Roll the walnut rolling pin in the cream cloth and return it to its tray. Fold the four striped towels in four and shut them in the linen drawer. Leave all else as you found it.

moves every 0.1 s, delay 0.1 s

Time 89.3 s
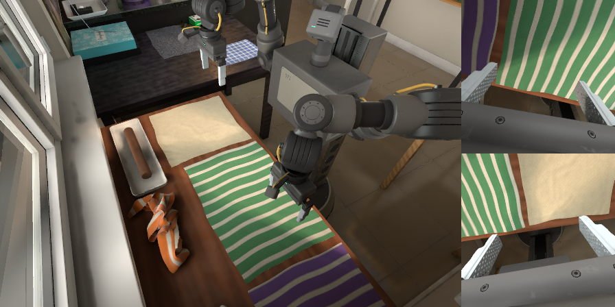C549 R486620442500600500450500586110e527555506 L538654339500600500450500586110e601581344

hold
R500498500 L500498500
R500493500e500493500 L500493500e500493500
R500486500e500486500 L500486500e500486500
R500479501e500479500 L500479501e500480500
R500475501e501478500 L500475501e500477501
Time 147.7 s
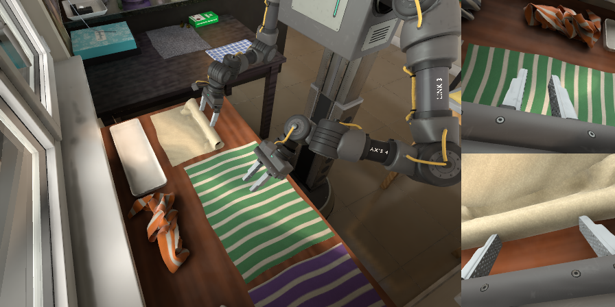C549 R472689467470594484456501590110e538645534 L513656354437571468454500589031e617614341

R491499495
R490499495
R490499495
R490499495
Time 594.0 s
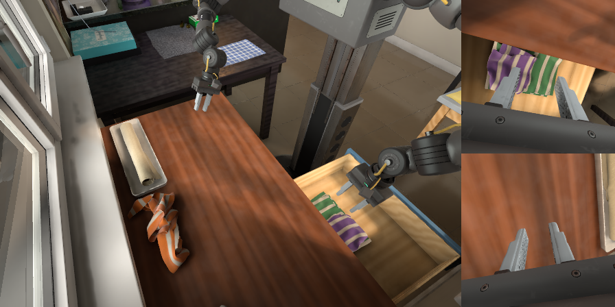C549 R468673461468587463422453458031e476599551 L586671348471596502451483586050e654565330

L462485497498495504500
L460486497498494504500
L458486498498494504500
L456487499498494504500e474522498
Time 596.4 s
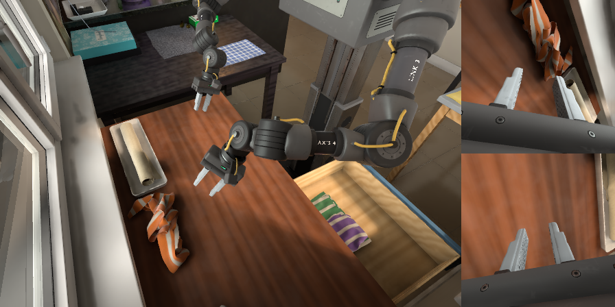C549 R468673461468587463422453458031e476599551 L478653350443581485420450532044e581603346

L463498504506491506500
L467498504506491506500e477497513
L473498503505491505500
L478499502504492505500
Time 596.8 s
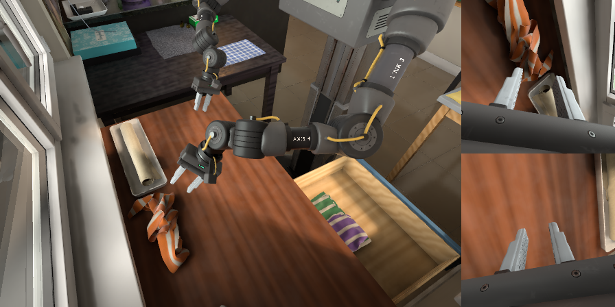C549 R468673461468587463422453458031e476599551 L462652352439578484421441516044e569603353

L484499501504493504500
L490499501503494504500
L496499500
L499500500501499501500
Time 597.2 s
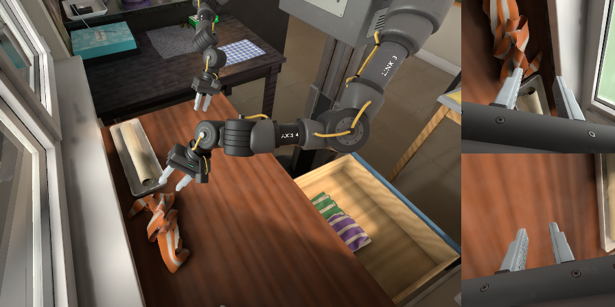C549 R468673461468587463422453458031e476599551 L455652352437576483423437505044e565602357

hold
L500500500
hold
hold
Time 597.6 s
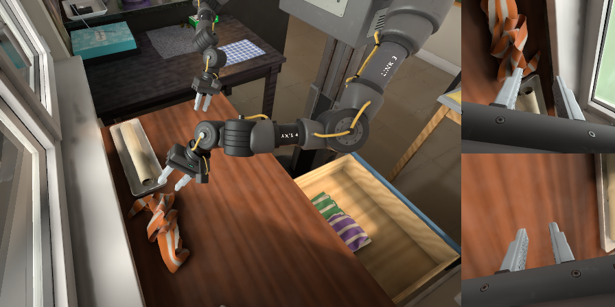C549 R468673461468587463422453458031e476599551 L455652353436575482423436503044e564603357

hold
R500499500 L501502500
Re498504500 L501506500e500506499
R500499500e496507499 L500511500e500511499
Re494510498 L500514500e500516499
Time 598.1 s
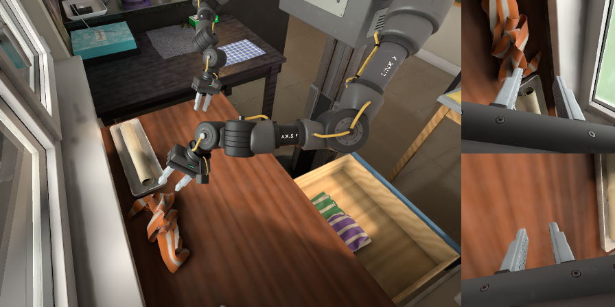C549 R468673461468587463422453458031e476599551 L455653353436575482423436503044e565603357

Re493510497 L499517500e500518500
Re492511496 L500519500e500520500
Re491511494 L500520500e500520500
Re491511493 L500519500e500520500
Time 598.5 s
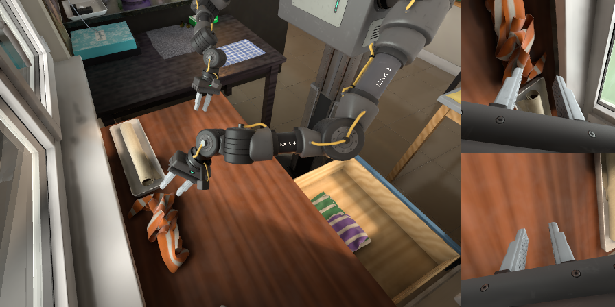C549 R468673461468587463422453458031e473604550 L455660353436575482423436503044e565611357

Re492510493 L500519500e500519500
Re493508493 L500515500e500516500
R500501500e494506494 L501512500e500513500
Re496504496 L501508500e500509500
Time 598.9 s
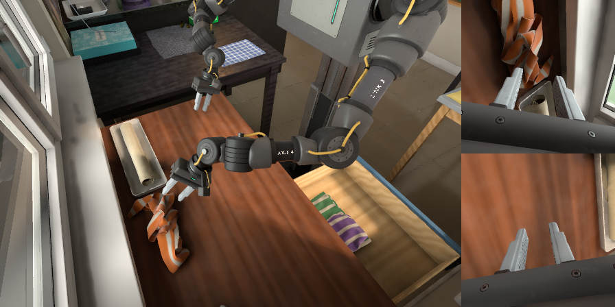C549 R468673461468587463422453458031e470608548 L455667353436575482423436503044e565618357

hold
hold
hold
hold
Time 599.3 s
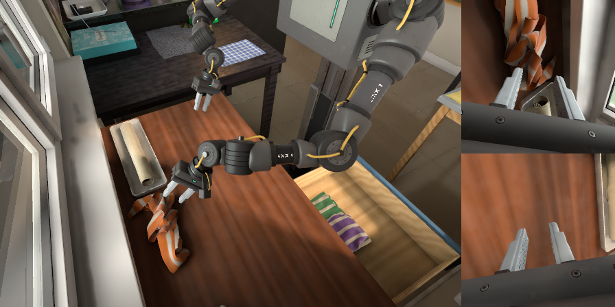C549 R468673461468587463422453458031e469609547 L455669353436575482423436503044e565620357

L497504499
L494508498
L489513497
L486517497
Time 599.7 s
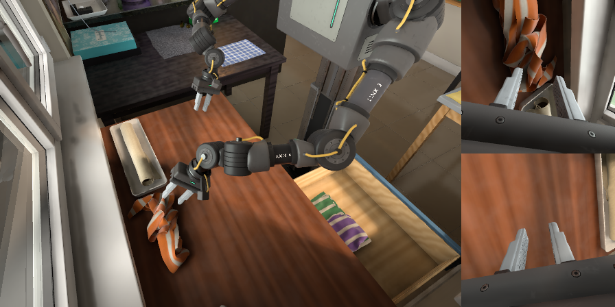C549 R468673461468587463422453458031e469609547 L453671352436575482423436503044e564620358

L483521497
L481522495
L481522496
L483520496
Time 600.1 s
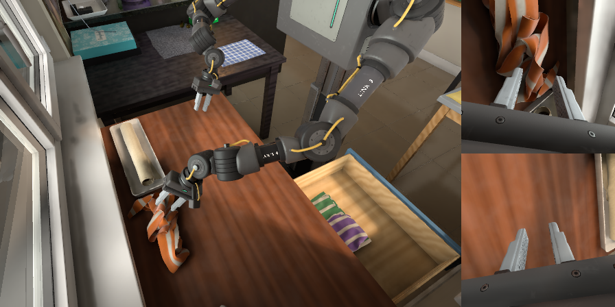C549 R468673461468587463422453458031e469609547 L446680350436575483423436503044e556618363

L487515497499500500500
L492509498
L496505499
hold
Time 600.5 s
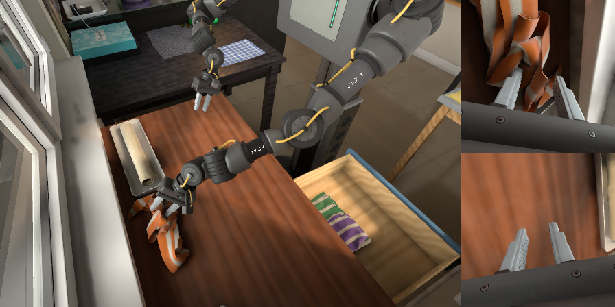C549 R467673461468587463422453458031e469609547 L441685349436575482423436504044e546613371

hold
L501500500500500500488
hold
hold
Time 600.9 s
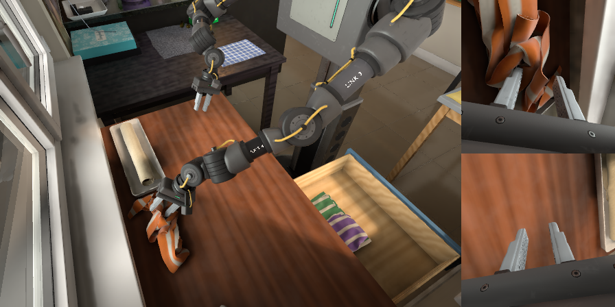C549 R468673461468587463422453458031e469609547 L441686349436575482423436504044e545613372

hold
L500500500500500500490
hold
hold
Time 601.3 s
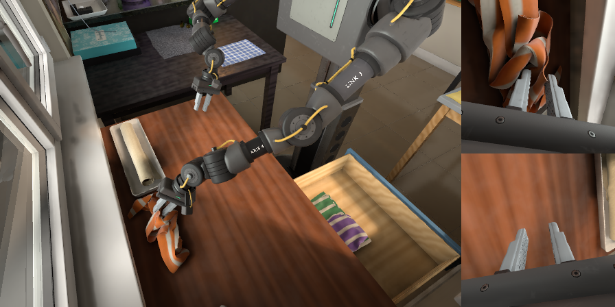C549 R468673461468587463422453458031e469609547 L441686349436575482423436504022e545613372

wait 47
L500500500500500500490
hold
hold
hold
L500499500500500500497
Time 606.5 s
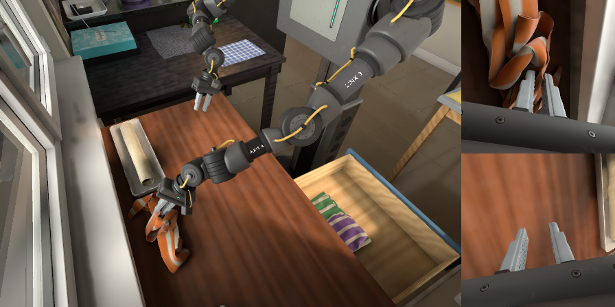C549 R468673461468587463422453458031e469609547 L441686349436575482423436504012e545613372

hold
L501500500500500500503
L501500500500500500495
hold
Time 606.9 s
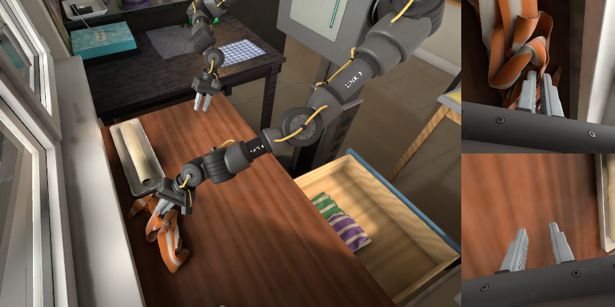C549 R468673461468587463422453458031e469609547 L441686349436575482423436504011e545613372

L500500500500500500495
L500500500500500500495
hold
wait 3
L501496500
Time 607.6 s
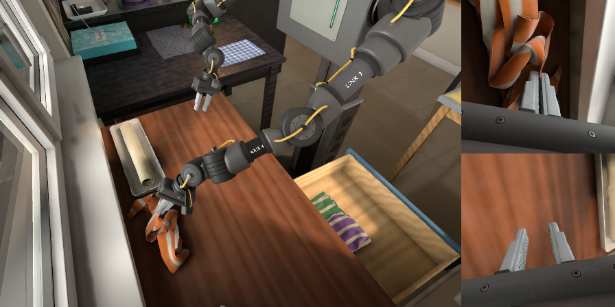C549 R468673461468587463422453458031e469609547 L441686349436575482423436504002e545613372

L502491500
L505485500
L507480500
L508476500e517503480
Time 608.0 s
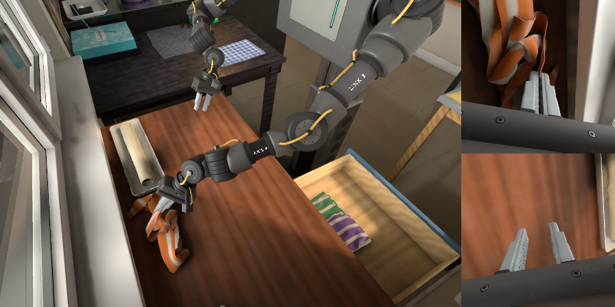C549 R468673461468587463422453458031e469609547 L442681349436575482423436504002e548614369

L507476501e514500482
L506477501498503500500
L506479502495505499500
L507478502493507499500
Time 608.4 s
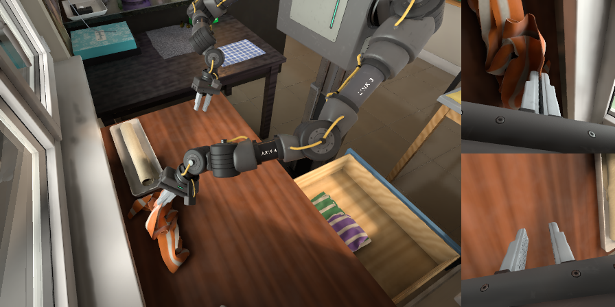C549 R468673461468587463422453458031e469609547 L445672350436575482423436507002e554615362

L507477502492508499500
L508477501491510498500
L508477502490510498500
L509476503489511498500
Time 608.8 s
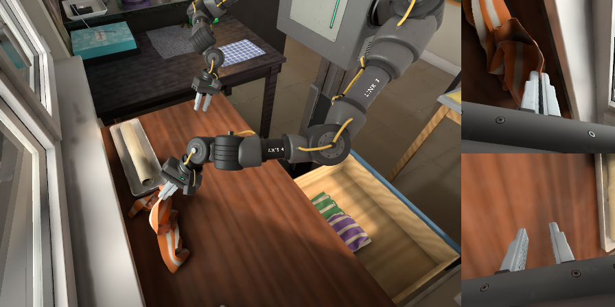C549 R468673461468587463422453458031e469609547 L448663350435574481424439523002e558614356

L509476504489511498500e506489485
L509475503489512498500
L508475503488512498500
L509475503488513498500
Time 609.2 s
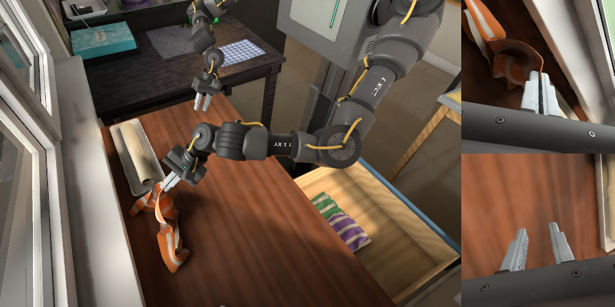C549 R468673461468587463422453458031e469609547 L452653352434572479428446544002e561610351

L508474503487513498500
L509475503487513497500
L509476504487513497500
L508476504487513498500
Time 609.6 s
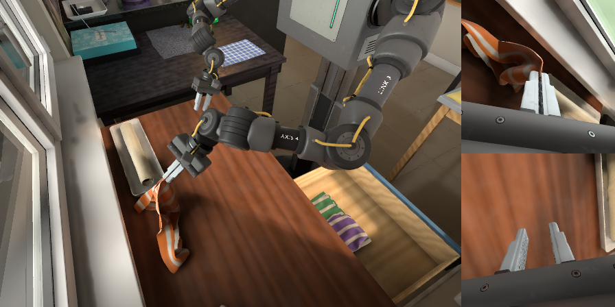C549 R468673461468587463422453458031e469609547 L456643353432571478436459565002e563606346

L508476503487513498500e501483489
L508476503487513497500
L508476504487513497500
L508479504487513497500
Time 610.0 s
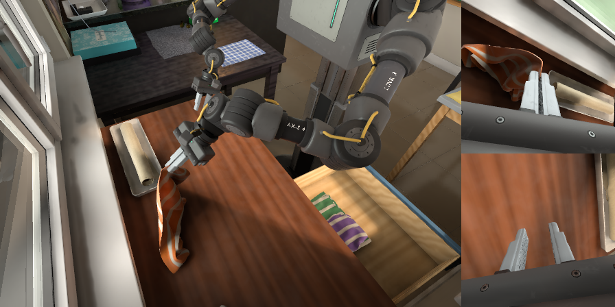C549 R468673461468587463422453458031e469609547 L459633354431569478448474582002e563600341

L508479504488513498500
L507479504488513498500
L507480503488512498500
L506481504488511498500
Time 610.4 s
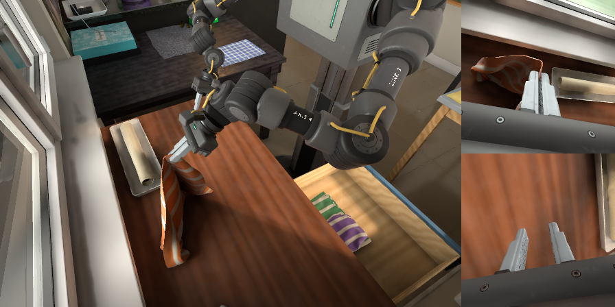C549 R468673461468587463422453458031e469609547 L462625356429567479464490593002e564594338

L505481505487511499500
L504480506487511499500
L505480507486511499500
L505480508486511499500
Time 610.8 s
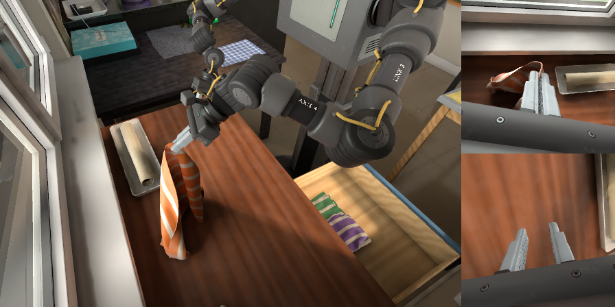C549 R468673461468587463422453458031e469609547 L464617358426564478478508597002e563589336

L504480509486511499500e496483496
L503479510486511500500e495480498
L502479510486511500500e496478496
L502480511485512499500e496474495
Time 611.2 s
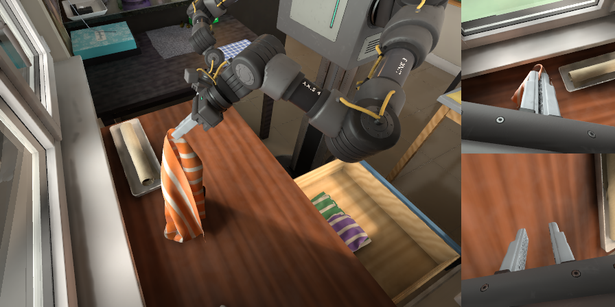C549 R468673461468587463422453458031e469609547 L466609362423560477493527596002e562582335

L502479511485512499500e496469496
L502480512485512499500e496468497
L502480513486512499500e496469499
L502481513486512499500e497469499
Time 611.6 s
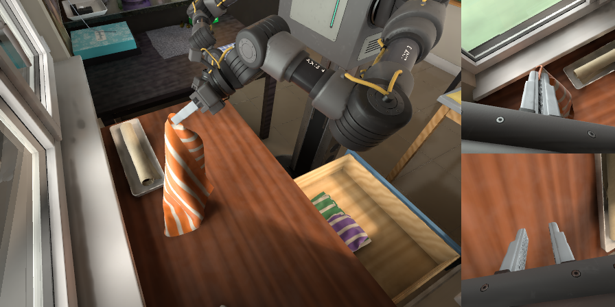C549 R468673461468587463422453458031e469609547 L466601366420556478509547588002e560571333

L501481513486511499500e495474502
L501482513486511499500e495479503
L501483513486511499500e496478503
L500483512486511500500e499476502
